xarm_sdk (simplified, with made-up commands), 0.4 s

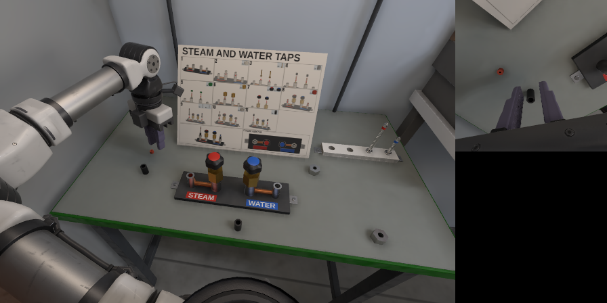R 668 275 85, -10 4 -99, -44 -90 1, 25. Base. Head 8 46. Camera 250 12 515, 69 10 -72, 15 -99 0
arm.set_servo_cartesian([668.3, 275.3, 84.8, 179.7, 5.9, -25.9])
arm.set_gripper_position(192)
base.move(0.0, 0.0, 0.0)
head.move(8.5, 45.9)

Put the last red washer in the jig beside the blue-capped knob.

arm.set_servo_cartesian([699.8, 317.9, 59.5, 180.2, 0.1, -47.4])
base.move(0.0, 0.1, 0.0)
